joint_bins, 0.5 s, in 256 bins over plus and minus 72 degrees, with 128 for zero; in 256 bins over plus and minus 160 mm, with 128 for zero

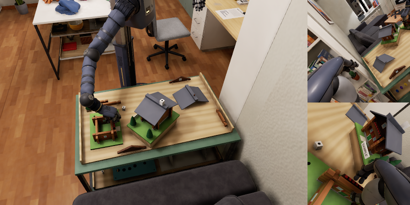R joints -31 47 52 58 91 -81 -103, 204 -690 113, 7 -9 -99, 80 59 0, 26, tips 15 25 125, 24 66 126, 6 66 125, -10 42 57, -22 42 51. L joints 30 66 -6 135 99 -71 -6, 389 190 455, 13 -22 -97, -48 84 -26, 96, tips 15 12 123, 21 -106 124, 4 -106 125, -13 -107 122, -28 -104 102. Torso joints 795. Base. Camera 761 -1305 1144, -28 61 -74, 91 42 -1

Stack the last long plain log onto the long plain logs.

109 108 144 169 121 139 169 64 128 129 127 128 127 127 128 128 128 128 127 132 129 126 133 128 128 128 128 128 128 128 255 128 128 128 128 128 128 128 128 128 128 128 128 128 128 128 128 128 128 128
